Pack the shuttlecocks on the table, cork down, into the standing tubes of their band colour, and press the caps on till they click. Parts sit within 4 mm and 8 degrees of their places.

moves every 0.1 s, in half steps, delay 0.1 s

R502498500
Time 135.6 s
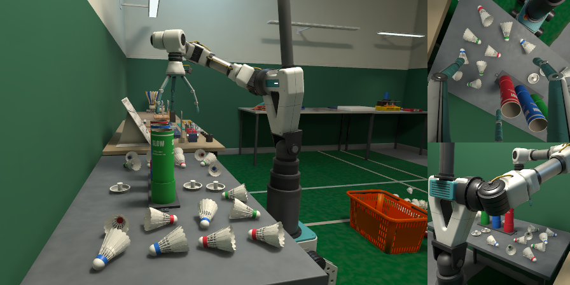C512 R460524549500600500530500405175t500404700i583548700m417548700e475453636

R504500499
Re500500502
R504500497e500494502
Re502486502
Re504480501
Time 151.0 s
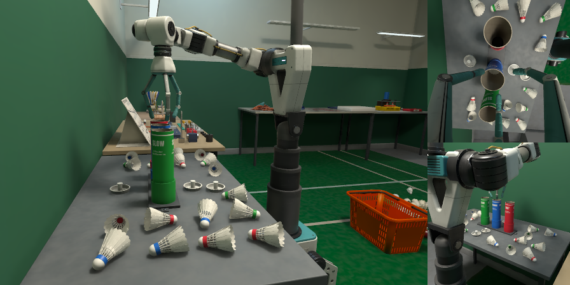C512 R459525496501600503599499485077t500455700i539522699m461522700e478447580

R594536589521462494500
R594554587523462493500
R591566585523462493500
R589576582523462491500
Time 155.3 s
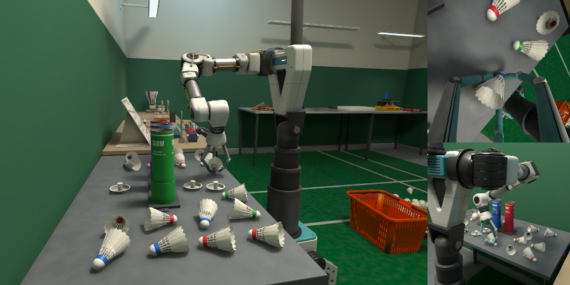C512 R503585541497590544583478551028t500479698i517510698m482511698e476474579

R492424491494500499500t500505500m504497500
R482398481490500500500t500502500m501498500
R472380473484500499500
R461370461479500498500
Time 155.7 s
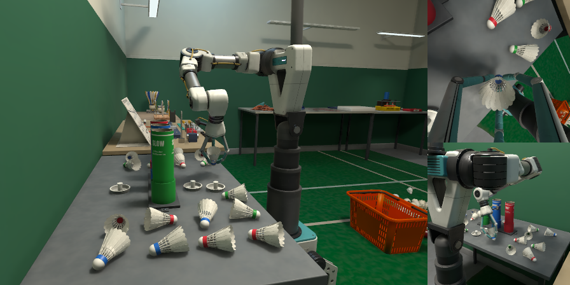C512 R501574539497591541583480552022t500482699i514508699m484510698e475468582

R451368451477500499500m502499500
R443372442477500497500
R437378435477500497500e500438537
R433382432475500497500
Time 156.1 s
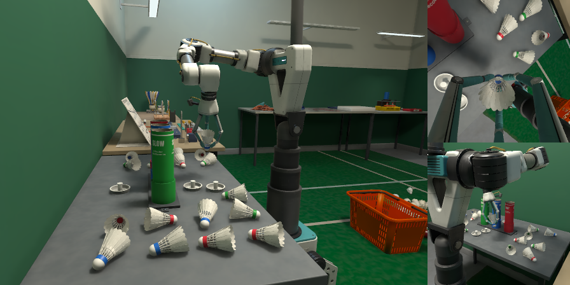C512 R494555531498596529583485554022t500482699i514508699m484510699e473457589

R430388429475500499500
R425390426475500499500
R425394424475500499500
R422398420475500499500
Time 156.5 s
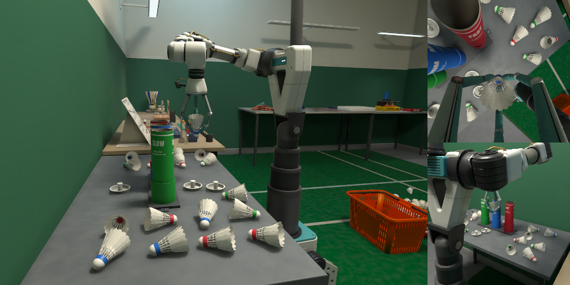C512 R482538519499599517583491556022t500482699i514508699m484510699e474449594

R422400420475500499500
R420402419475500499500
R417408415473500499500
R417428415473500499500
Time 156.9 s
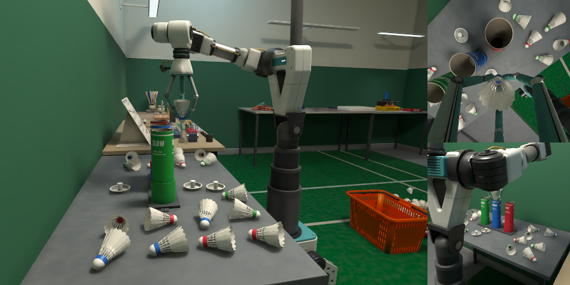C512 R470523506500600504583498556022t500482699i514508699m484510699e475445593

R417462417475500499500
R430502429477500499500
R451540449482500500500
R471558469486500501500t500504500i496498499m504497499
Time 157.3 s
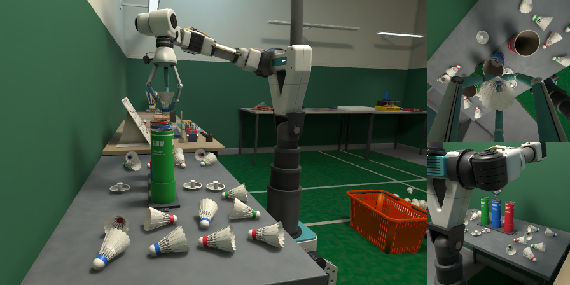C512 R457518493502600491583504556022t500482699i514508699m484510699e476447587

R487560484t500503500i497499499m503498499
R494546493
Ri497498499m503498499
hold
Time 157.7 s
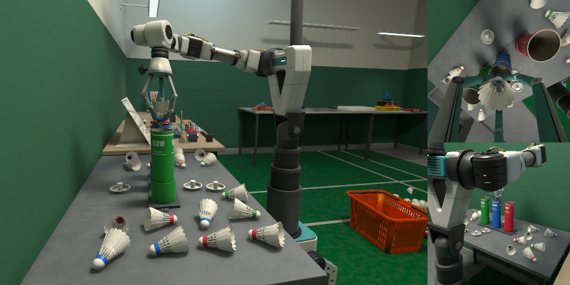C512 R454526490501599486583507556022t500482699i514509699m484510699e474453587

R504504499
hold
hold
hold
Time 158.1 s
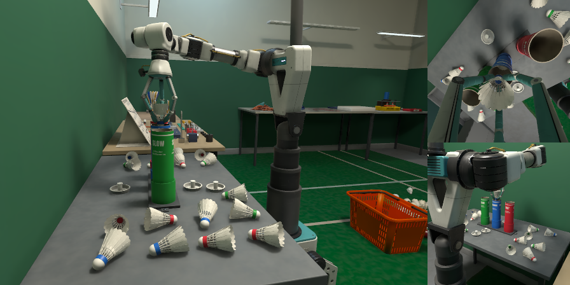C512 R454528490501599486583507556022t500482699i514509699m484510699e474454587

R504500499508500500500t500501500i499499500m502499500
R504502497515500501500t500501500i500500501m500500501
R504504497523500501500t500499500i501501500m499500500
R503504495523500503500t500498500i501501500m498501500
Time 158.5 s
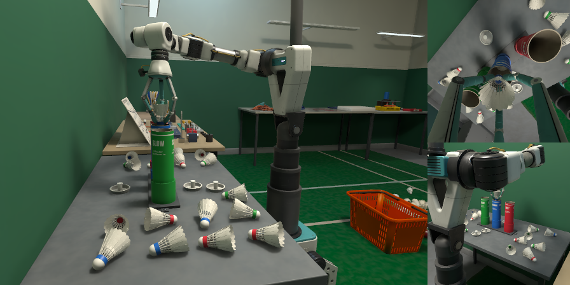C512 R454528491501600490583505556023t500482700i514509699m484511700e475453585

R504500497519500502500t500497500i502501499m498501499
Rt500497500i503501500m497502500
R502498500t500491500i508504500m492504500
Rt500487500i513507501m488506501
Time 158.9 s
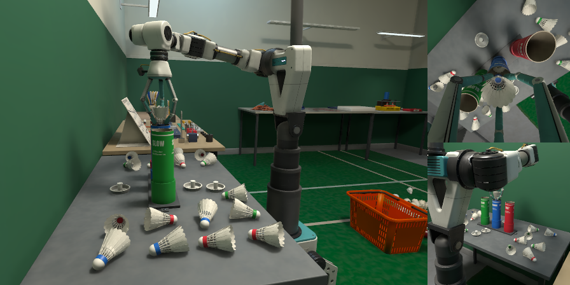C512 R455529491500600500583500556030t500478700i517510699m481512699e477453578

R502496500t500483500i516509501m484508501
R504492499t500483500i516509500m484509500
R504482499i511506500m490505500
R501474504
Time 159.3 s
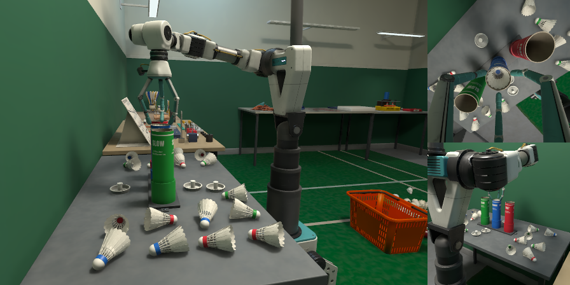C512 R454528491500600500583500556071t500458700i535521700m463522700e478453577

R486470523502498502500
R471474549507494503500
R453480579511490504500
R440484602513488505500
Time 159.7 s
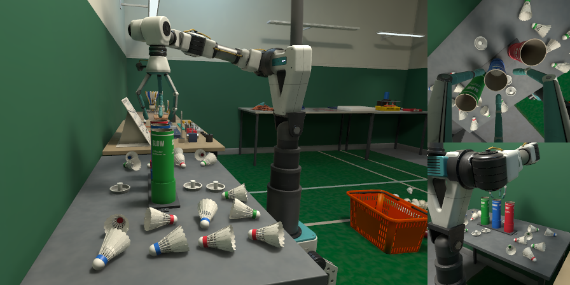C512 R452524495500600502582499558077t500455700i539522700m461522700e477450579

R432488614515486505500e485482564
R429490621515486505500
R429498621515484505500
R429506621515484505500
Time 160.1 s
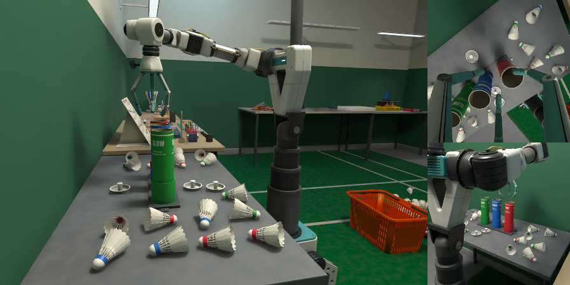C512 R441523513497600509577497563077t500455700i539522700m461522700e475447589

R429518619515484505500
R429528619517486505500
R430538617517486505500
R432548614517486505500
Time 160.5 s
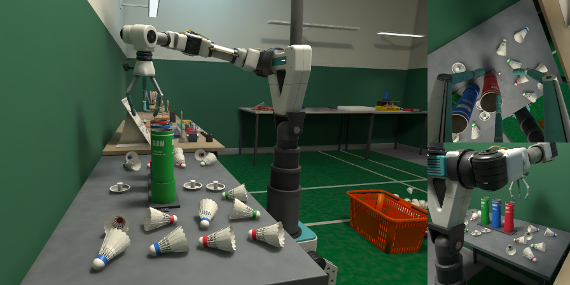C512 R430526532493598516572493569077t500455700i539522700m461522700e473447600

R435558612515486505500
R437568607515484505500
R440576604515484505500
R441582600516484507500
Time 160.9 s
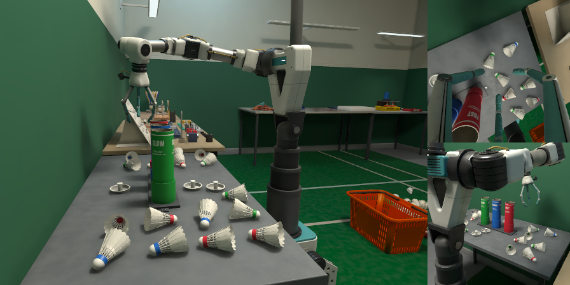C512 R419535550490597524567489574077t500455700i539522700m461522700e472450608

R443586598516486507500
R444590595516486507500
R446594593515486505500e496544521
R449596588515484505500
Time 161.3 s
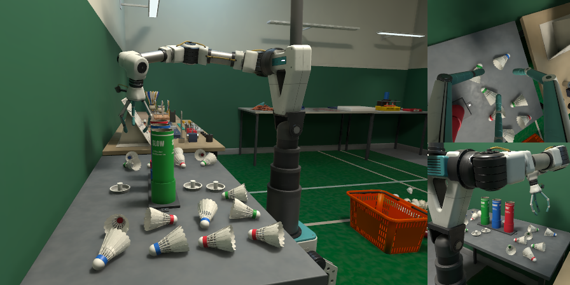C512 R409548566485594530561485578077t500455700i539522700m461522700e471456614

R454596581515486505500
R460594572513486505500
R469588556511490504500
R480578539507492505500
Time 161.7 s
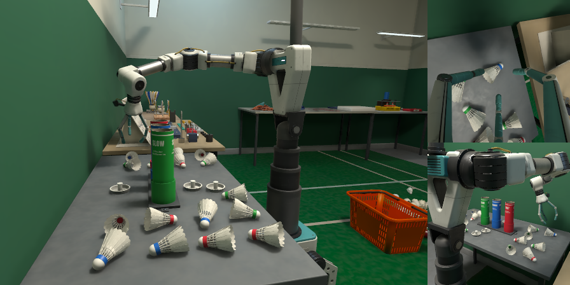C512 R402563579481591536555479581077t500455700i539522700m461522700e470463616

R490554520505494503500
hold
R501510504
hold
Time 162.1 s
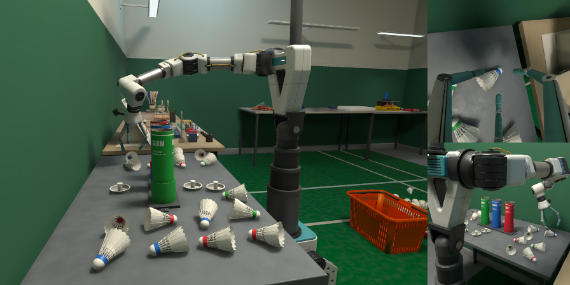C512 R399572583479590538553478582077t500455700i539522700m461522700e470469616

R502498500
hold
R502502498t500503500i498498500m503499500
R500526498500504500500t500504499i496497499m505498499
R497552496500506500500t500506499i492495499m508496499
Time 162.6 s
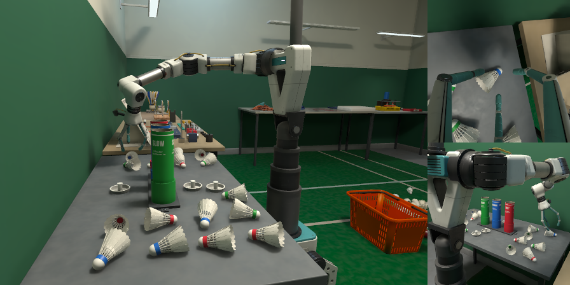C512 R399572583478590538553478582077t500455700i538522700m461522700e470469616

R497568496500508500500t500501500i498499500m502499500
R500568498i502501501m498501501
R500550500
R502534500m498501500
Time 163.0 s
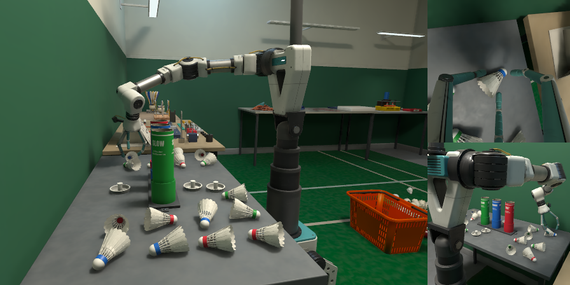C512 R399581583480590539556478580068t500459699i534519699m466520700e470476612

hold
hold
hold
hold
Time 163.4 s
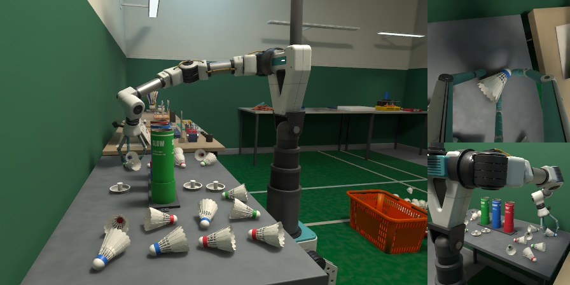C512 R398586583480590539556478580071t500458699i536520700m464521700e470479610

Rt500503500i497499500m502498500
Rt500508500i492496500m507496500
Rt500512500i489494500m510494500
Rt500512500i489494500m511494500
Rt500512500i489494500m511494500
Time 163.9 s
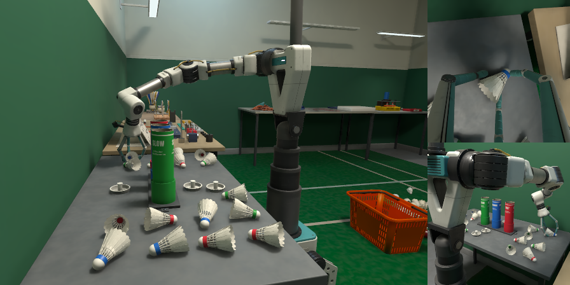C512 R398586583480590539556478580056t500466699i530517700m470518700e470479610

Rt500512500i489494500m511494500
Rt500501500i497498499m502498499
Rt500501498i494496497m504497497
R504498499
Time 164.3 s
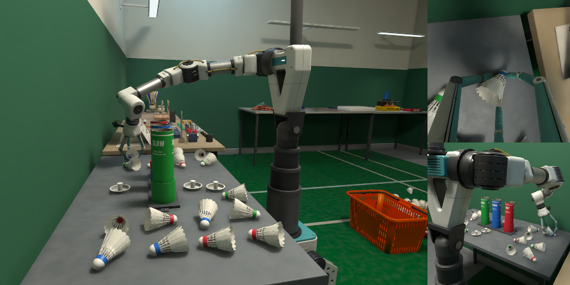C512 R398586583480590539556478580033t500478700i521512700m480512700e470479610

R504482497t500506499i493496499m506496499
R505464497t500505500i496498500m504498500
R506436491498500500500
R511410485496500499500t500502500i498499500m502499500
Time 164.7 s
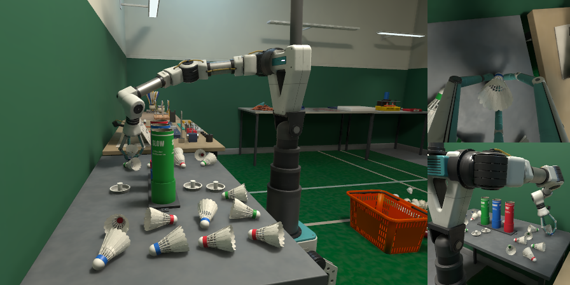C512 R399584583480590539556478580024t500481698i515509698m484509698e470478611

R519388474491500496500
R528374459488500492500i497498500
R536368448484500491500t500502500m502498500
R542370436484500491500m503498500
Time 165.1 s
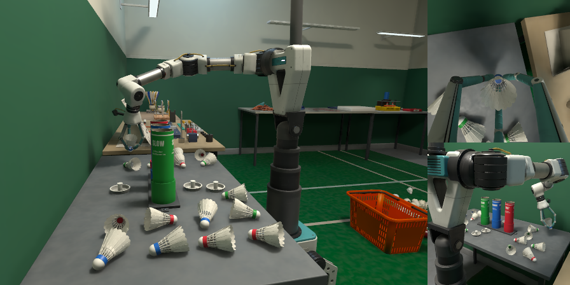C512 R400570579481592536556480581023t500481699i515509698m484509698e470469615

R546372429484500491500t500503499i497498499e506434507
R552378424484500491500t500503499
R554382417483500489500
R557388412483500489500
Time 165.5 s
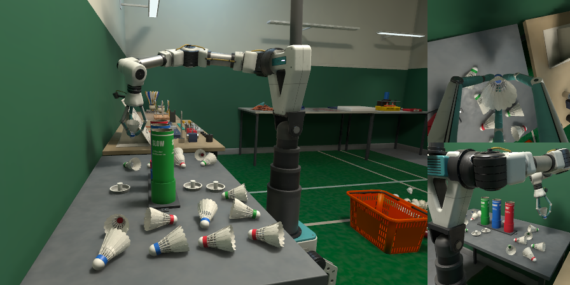C512 R407551569485595527555485582022t500482698i514509699m485509699e471458618

R560394408483500489500t500502500
R562398405484500491500
R565406403484500491500
R567410398484500491500
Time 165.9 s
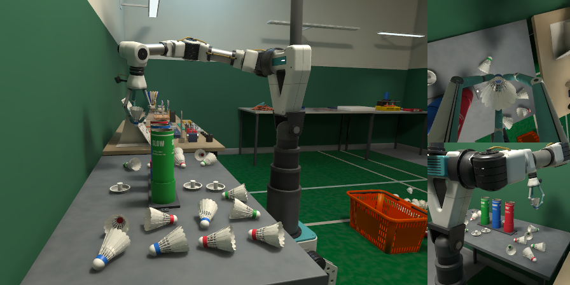C512 R416535554490598518554490583022t500482699i514509699m485509699e471451615

R570420394484500491500
R571426389484500491500
R574436384484500491500
R575446382483500489500
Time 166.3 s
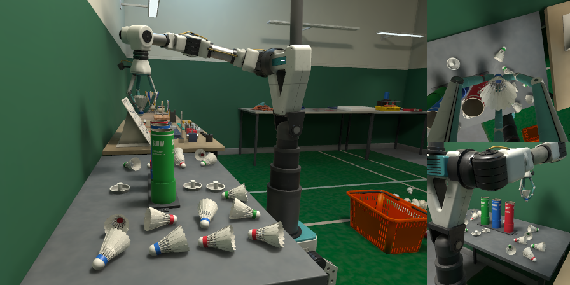C512 R426522538494599510554495584022t500482699i514509699m485509699e472446609

R577460380483500489500
R579474377484500491500
R581488377484500491500
R581500377484500491500e509514435
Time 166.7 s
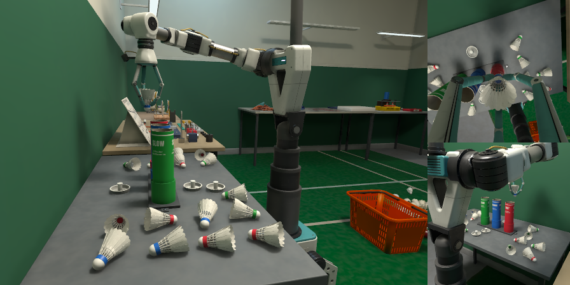C512 R437515519500600501554499584022t500482699i514509699m485509699e473445600

R577516382482500492500e508518441
R571528391484500491500e509528445
R559546410486500493500
R545556433489500494500
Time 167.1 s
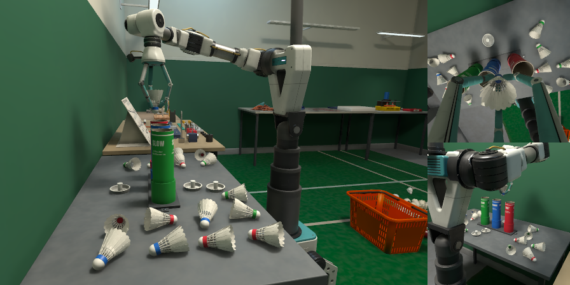C512 R449517500504600493554504584022t500482699i514509699m485509699e475447590

R528558457
R517550476
R508532490
R505518495
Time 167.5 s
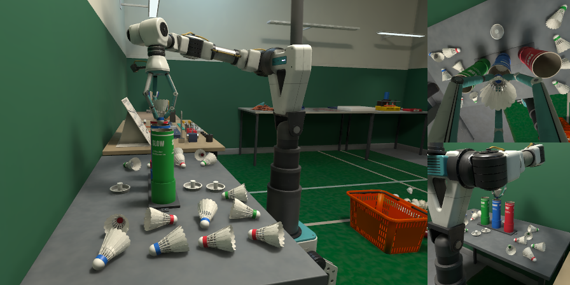C512 R454525491506599488554506584022t500482699i514509699m485509699e475453585

Rm504498498
hold
hold
hold
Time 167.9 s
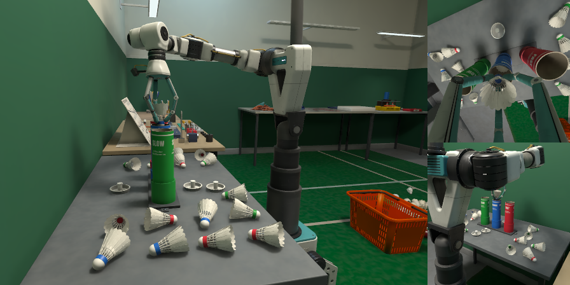C512 R455528490506599488554507584022t500482699i514508699m485509698e475454585

R504500499507500505500t500501500i498499500m501499500
R504502497514500507500t500501500i499500500m500500501
R505504497519500510500t500499500i501501500m499501500
R505504495521500512500t500498500i502501500m499501500
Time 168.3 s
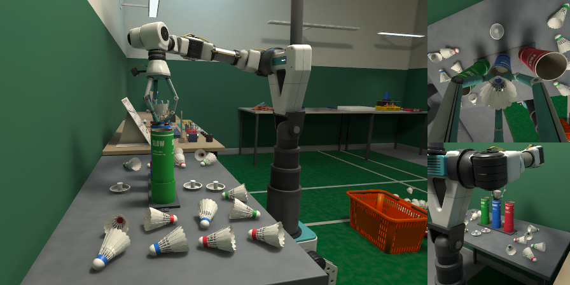C512 R454528491505599490554506584023t500481699i515509699m484509699e475454584

Rt500497500i503501500m498501500
Rt500496500i504502500m497502500
R504498499505500503500t500491500i509505500m491505500
Rt500486500i513507500m487507500
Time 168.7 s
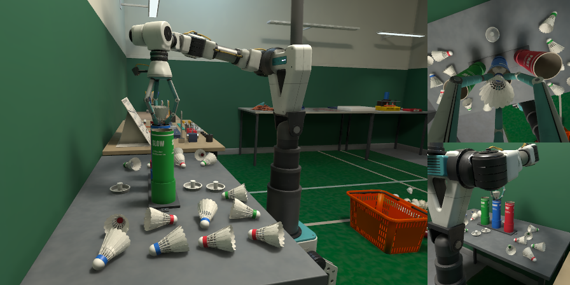C512 R454529491500600499554501584029t500478699i518510699m482510699e478452578

R502496500t500483500i516509500m484509500
R502492500t500484500i515508500m485508500
R502482500
R505472503500502500500
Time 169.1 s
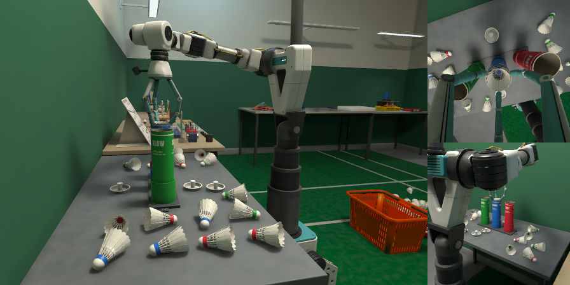C512 R454529491500600500554500584067t500459699i535520699m466520699e478452577

R512466528502506500500t500499500
R521464559506510501500
R530464596511514502500
R537466621513518501500
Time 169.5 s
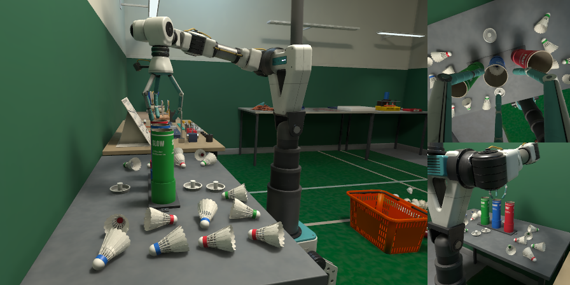C512 R455525494500600501556499583077t500455699i539522699m461522699e477449580

R543476636515520503500
R544486644516522501500
R545504646516522501500e491474606
R544518644518522500500e493486606
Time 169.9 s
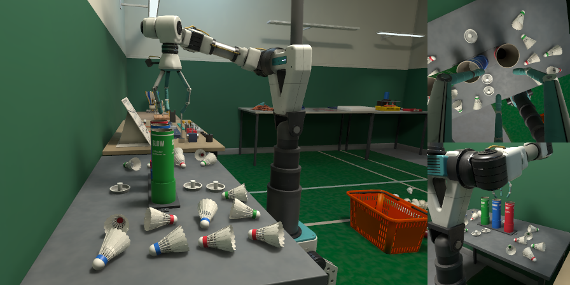C512 R461520514498600507563495577077t500455699i539522699m461522699e474443597

R544534642518522500500e496494599
R543546638519522502500
R543556636517522503500
R542564634517522503500
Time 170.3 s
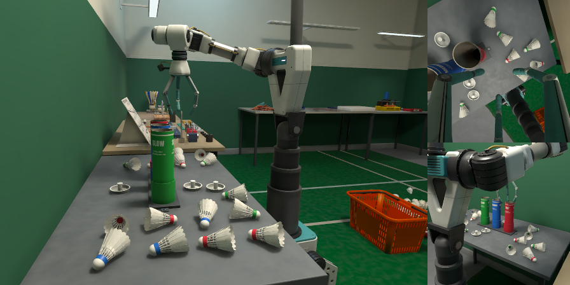C512 R467525537499599516572489568077t500455699i539522699m461522699e474441613

R540568631516522501500
R539574629516522501500
R539576627516522501500
R539580627517522503500e508530576
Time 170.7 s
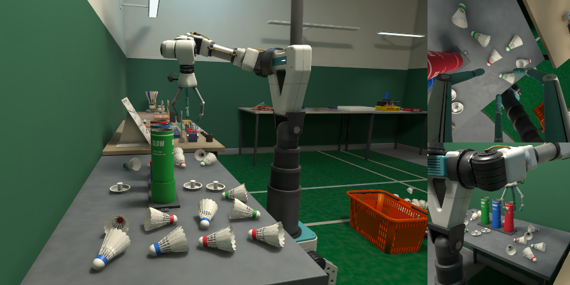C512 R473535558500597524580485558077t500455699i539522699m461522699e474444627

R538582625517522503500e510532567
R538584623517522503500
R537588619516522501500
R535590617517522503500
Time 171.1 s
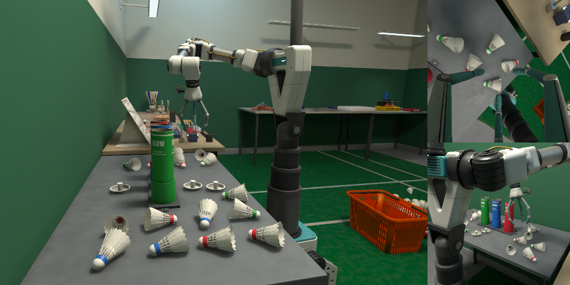C512 R479548578502595532586482547077t500455699i539522699m461522699e476449638

R533592610517520503500
R531592600515518503500
R524588577513516501500
R520578555508512500500
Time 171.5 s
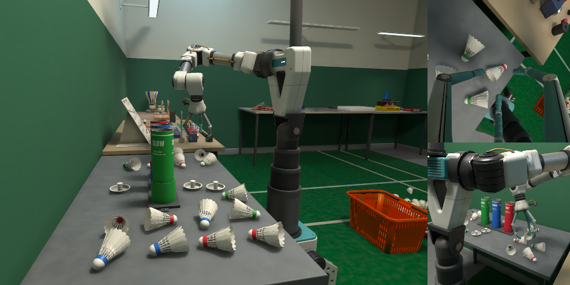C512 R484562596505592540591479536077t500455699i539522699m461522699e477456647

R513556532
hold
hold
R502502502
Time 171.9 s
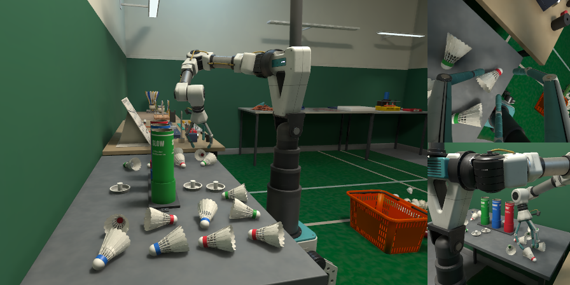C512 R487572603508590543593478530077t500455699i539522699m461522699e477462649

hold
hold
R502526498500502502500t500503500i498499500m502499500e501538504
R502554498i496498500m504498500e498558500
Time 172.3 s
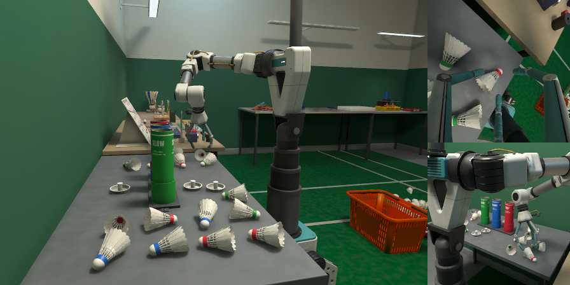C512 R487573604508590543593478530077t500455699i539522699m461522699e477462649

R502572498502504500500t500506500i492496500m508496500
R500568498t500501500i499500500m501500500
R500552498
R502534500t500499500
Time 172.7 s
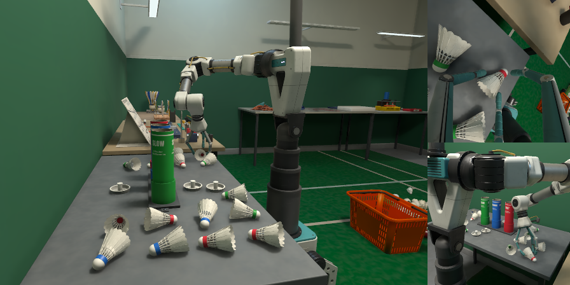C512 R487583604508590543593478528067t500459699i534520699m466520699e477470648

R502518500
R502508500
hold
hold
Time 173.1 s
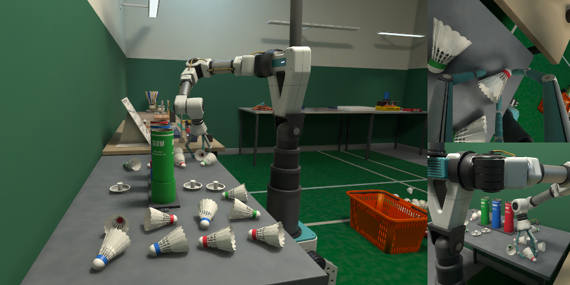C512 R487586604508590543593478528071t500458699i536521699m464521699e476473647

hold
Rt500503500i498499500m502499500
Rt500508500i493496500m507496500
Rt500512500i490494500m510494500
Rt500512500i490494500m510494500
Rt500512500i490494500m509495500
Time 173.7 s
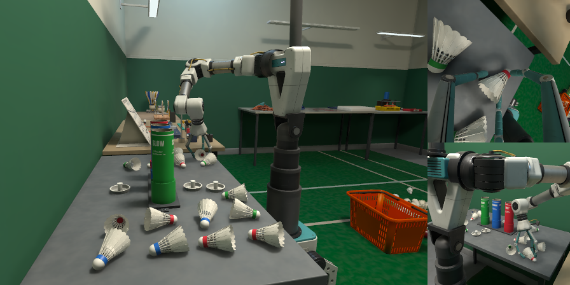C512 R486586604508590543593478528057t500466699i531518699m469518699e476473647

Rt500512500i490494500m509495500
Rt500501500i499500500m500500501
Rt500501499i495497499m504497499
R502496498i494497498m504497498
